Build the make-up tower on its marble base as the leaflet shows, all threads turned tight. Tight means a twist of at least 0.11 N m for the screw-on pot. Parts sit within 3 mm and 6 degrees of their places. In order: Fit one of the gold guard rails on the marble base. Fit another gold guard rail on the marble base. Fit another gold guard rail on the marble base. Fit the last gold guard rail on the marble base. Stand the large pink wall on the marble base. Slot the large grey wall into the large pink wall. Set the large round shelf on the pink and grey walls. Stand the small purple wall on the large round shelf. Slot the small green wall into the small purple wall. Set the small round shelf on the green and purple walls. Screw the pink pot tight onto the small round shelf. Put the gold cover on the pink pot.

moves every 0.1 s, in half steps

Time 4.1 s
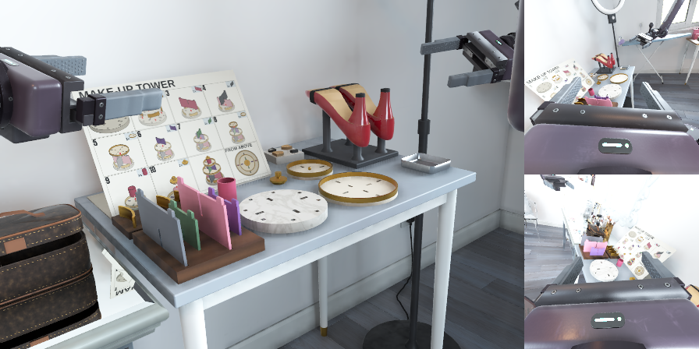C519 R581525470401509490487459590110e667455437 L462514377556507583579526445110e480487258

R502498498 L502498496
B503498498
B511494493
B521488485
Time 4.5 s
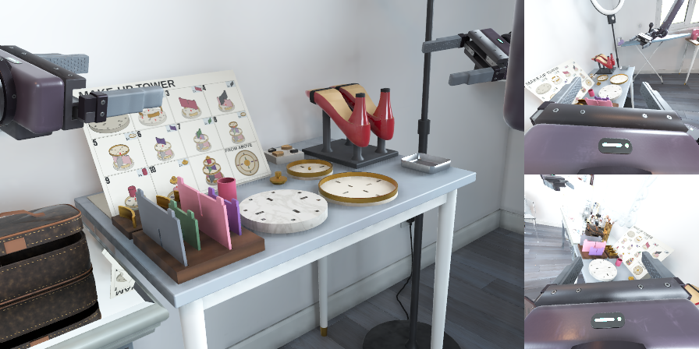C519 R582524472401509491488458590110e667454438 L462513380557507582578527444110e479487261

B530481478
B538476473
B545472470
B549470467
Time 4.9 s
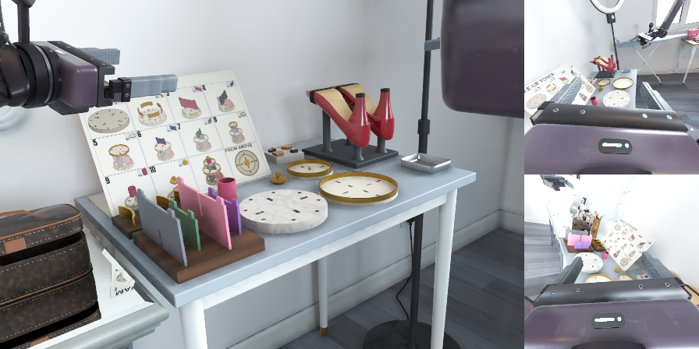C519 R589525494400510500496459591110e671455450 L462513412564507577573526437110e469487288

B549469465
B547470465
B545472468
B540475472
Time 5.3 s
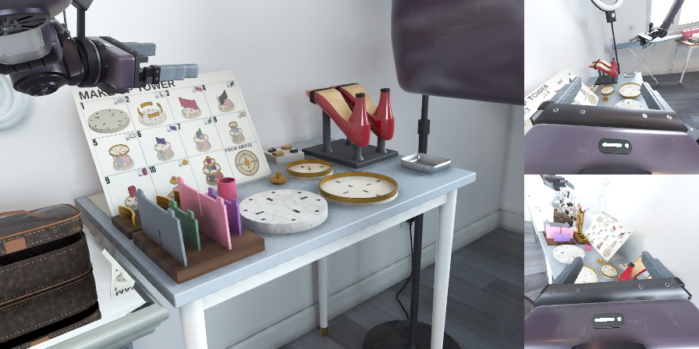C519 R601525517401509510505459591110e677454465 L466514449571507570566526430110e460487325

B533479477
B524485483
B514492489
hold
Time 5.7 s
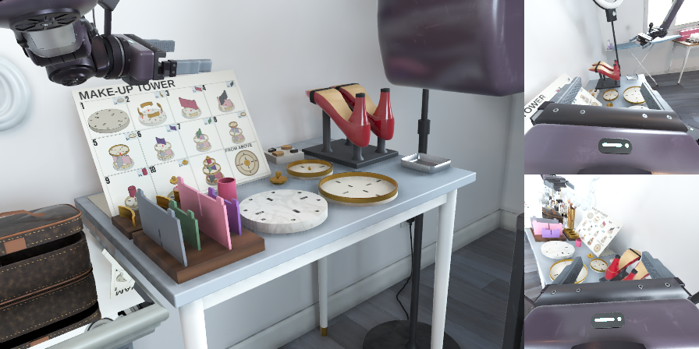C519 R607525528401509514509459591110e681454473 L469514466574507566563526427110e457487346

hold
hold
hold
hold
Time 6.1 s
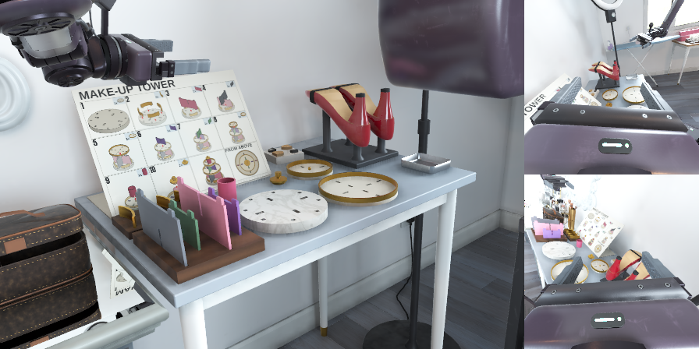C519 R606525526402509515509459591110e682454473 L469513464574507566563526427110e457487345

hold
hold
hold
hold
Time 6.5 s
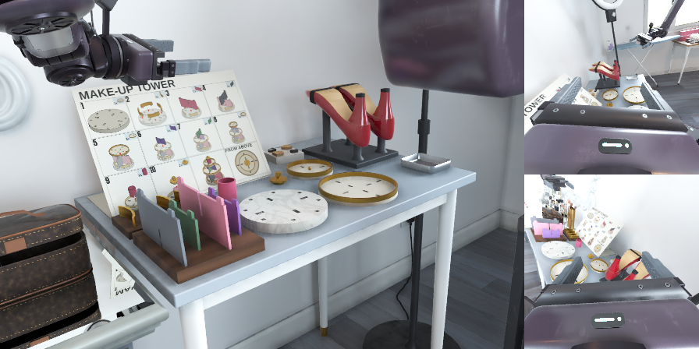C519 R607525526402509515509459591110e682454473 L469514465574507566563526427110e457487346

hold
R477514492503510492460 L495520518501486510460
R451532488502522480460 L487544539500470522460
R433548488497536464460 L480560545493456532460
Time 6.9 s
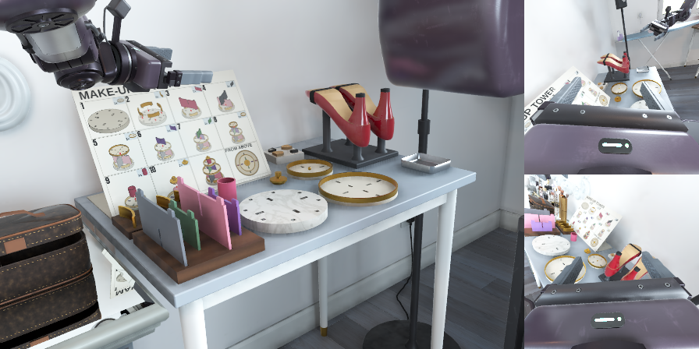C519 R599530526405519526516457589103e680451473 L467520471562515577570533437110e457487345

R423558490490546449500e479446488 L474564544489444537500
R433556484483546444460e487462485 L477558538481444535500e498450504
R451548482478542448460e488478497 L479552530476446526460
R465540483478538456460 L482544523474452522460
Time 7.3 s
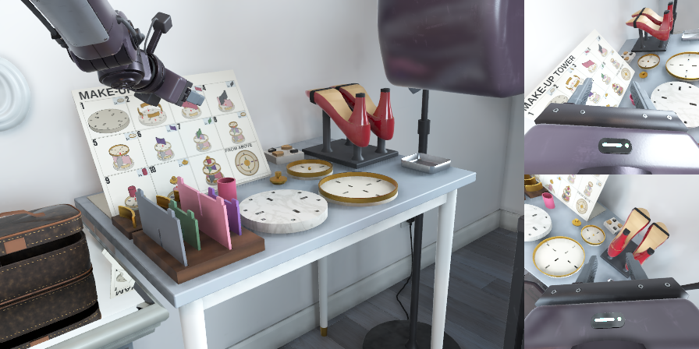C519 R585541522432556548529460587046e676443472 L462533479522538590581543461064e456478345

R481524488484528471467 L489530511479468512460
R493510491491518485500 L494514503488482505471
R495508492493512491500 L498510500490488503500
R497508492495510494500 L498508500492488503500
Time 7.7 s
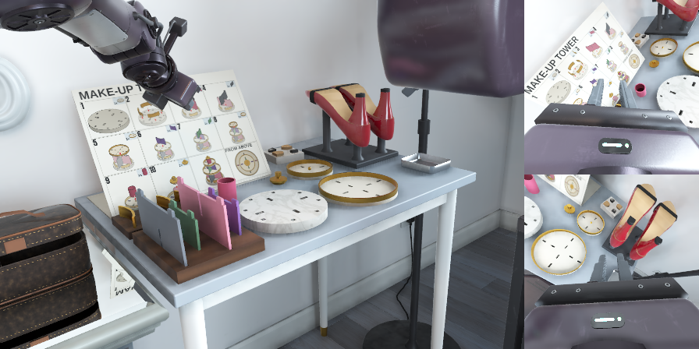C519 R583545521447567551536463586020e676445475 L460537480507548587584544469028e457486345

R504508498495514494500e526552502 L498508500492488501500
R500508496493514493500e555608491 L498510500492488501500
R489508489493510493500e546632500 L500510502492488501500
R487508485493508491500e517612517 L500510500490488501500
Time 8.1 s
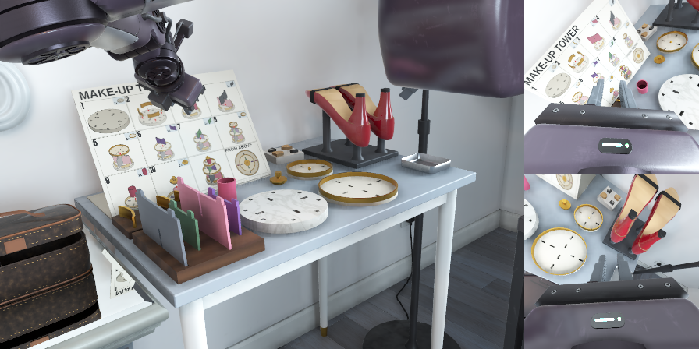C519 R581546519454572552542465584020e683463474 L460539481499554584587543474028e457493347

R493510487493508491500 L496510502490488501500
R493510489493510491500 L494510501492488501500
R495508492493512491500 L496510500492488501500
R499506492493512493500 L500508500492490499500
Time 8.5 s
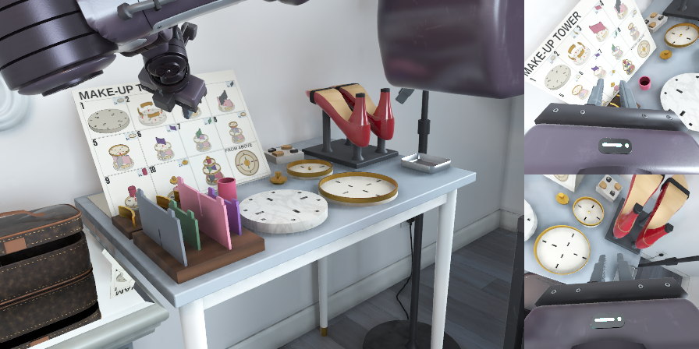C519 R579548517463577551546468583020e682482480 L458542482491559580588542479028e457499350

R499508490492510495500e474568524 L500508500492490499500
R497508488492510497500e470558524 L498510500492488499500
R497506488494512498500e466556525 L498508500492488497500
R495506490494512498500e462550527 L498508498492490497500
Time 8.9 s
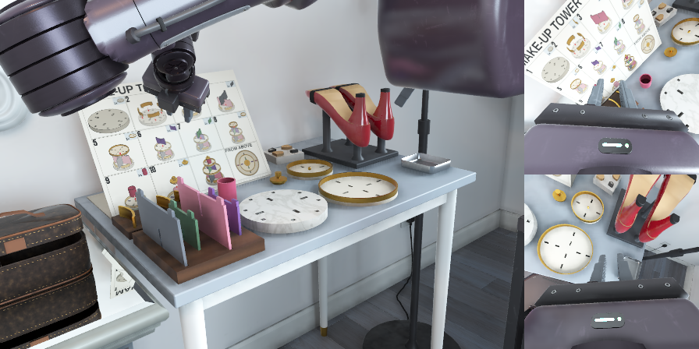C519 R579550516468580550552471581020e676495485 L458544482486563576590540483028e458504354

R495508490492510497500e461530529 L498508500492490497500
R495508488492510497500e461516533 L500508500492490497500
R491506487494510498500e460492541 L500508500492488499500
R493504487494510498500e462470541 L498508498492488499500
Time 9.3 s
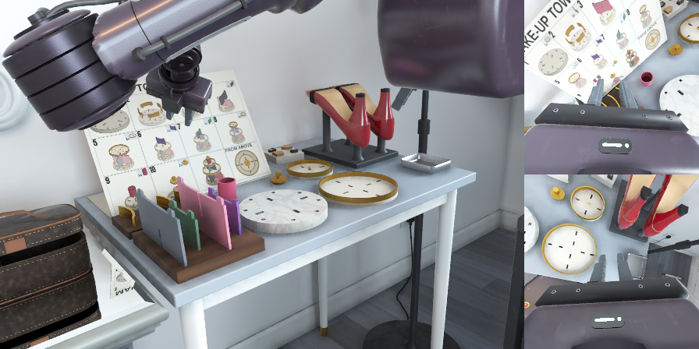C519 R577551513473583548557474578020e668498492 L457546482481568571592537489028e458509359

R495504490494510498500e467454539 L498508500492490497500
R495506488492510497500e465448537 L498508500492490497500
R495508486492514497500e459448539 L500510500492486497500
R488516473486526501500e434442547 L498524500485472491500
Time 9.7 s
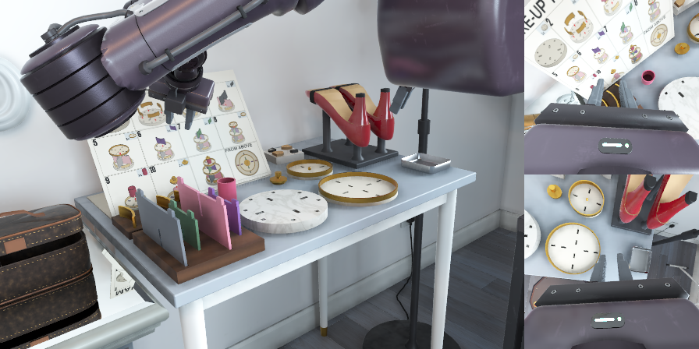C519 R575553511478586546564477574020e660487500 L457548483477573565594535495028e458512365

R477524458478538504500e414444549 L496538500475460482500e505536603
R473526458475540506500e412458539 L496542504474454478500e497508612
R473524460479536508500e432472526 L500540504476452474500e484468595
R475522462485530511500e447482516 L502540500480452472500e476436576
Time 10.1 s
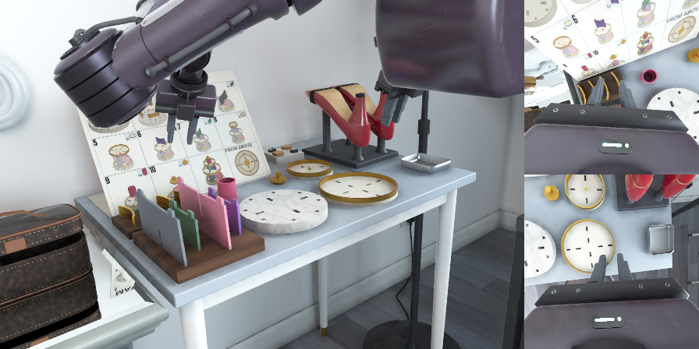C519 R569559503486592536582491556020e643478509 L456557484472587542596520521028e457513385

R477518466487524509500e457488510 L502546498485448469500e479434560
R478514474489518507500e467492507 L502558498487442465500e490450553
R483510485492512505500e482496504 L504566502491452469500e499472540
R493504493 L502568504496474482500e500488520
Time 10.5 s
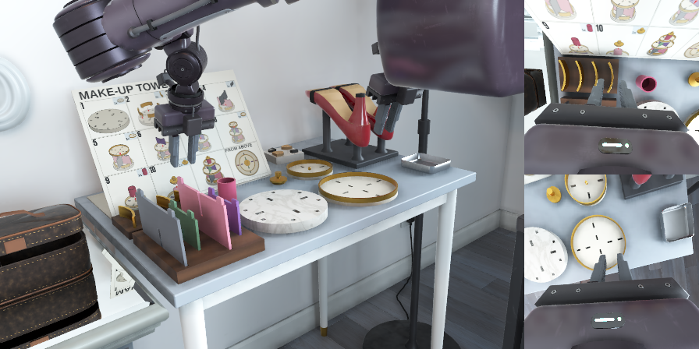C519 R564562497486594531590500543020e635476510 L456572484483596522582501557028e454502396

L502558500500490494500
L502538498
L502522496
hold
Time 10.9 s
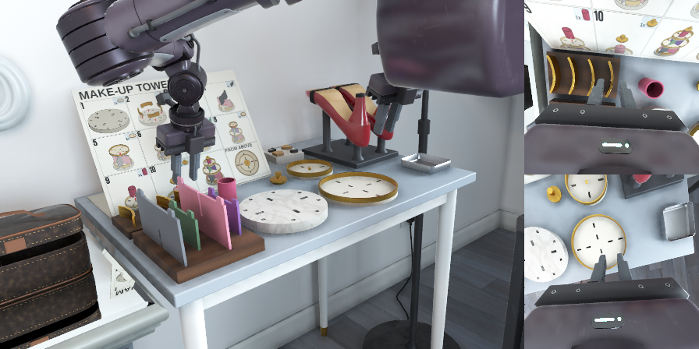C519 R564562497485594531590500543020e635476511 L456580484484596522581500559028e455504396

hold
hold
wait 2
R504498496 L504496498
hold
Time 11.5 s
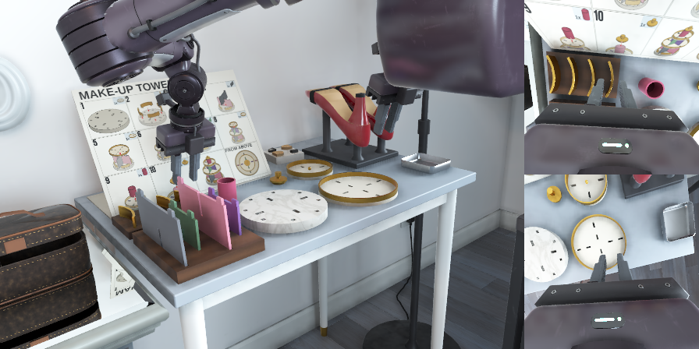C519 R565562497485594530590500543020e635476510 L456580484484596522581500559028e455504396

hold
hold
L502518500
L502538500498500498500
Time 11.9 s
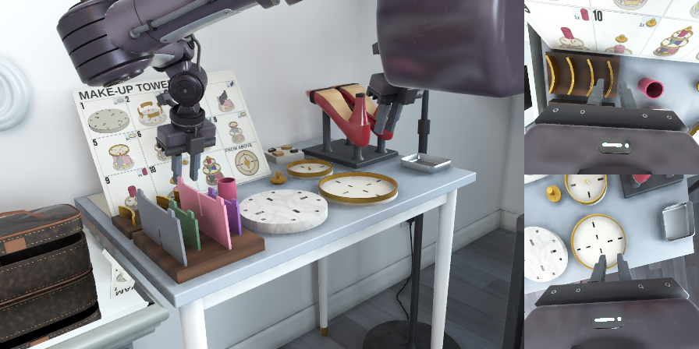C519 R565562497485594531590500543020e635476510 L456581485483596523581500559028e455504397

L502542500
L502536500
L502530498
L502522498
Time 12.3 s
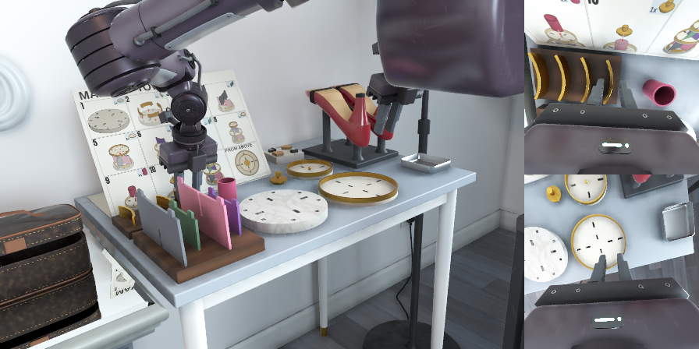C519 R565562497485594531590500543020e635476510 L457590485485596521581500559028e456507397

hold
hold
hold
L502498498500500500472
hold
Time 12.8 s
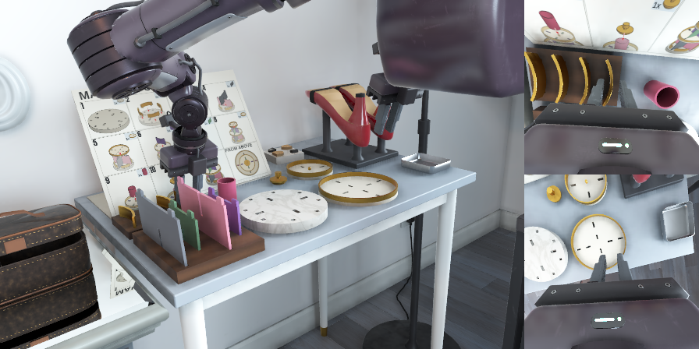C519 R565562497485594531590500543020e635476510 L457591485484596522581500559028e456508398

hold
hold
hold
hold
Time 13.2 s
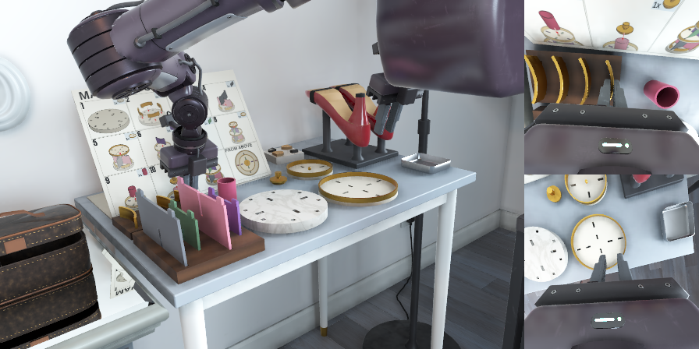C519 R565562497485594531590500543020e635476510 L457591485485596522581500559005e456508398

L502486498
L502462498
L522442496502504500500
L555432487500512502500
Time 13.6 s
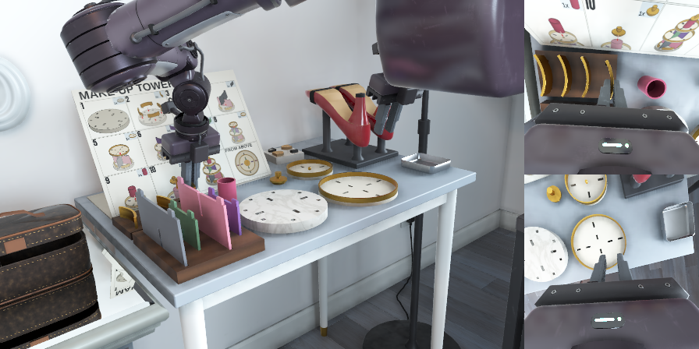C519 R565562497485594531590500543020e635476510 L460582484485596523582500557005e455506397

L586446479500522502500e492474503
L608474475500532500500e496482506
L621498470498540500500
L623506472500546500500e505504514
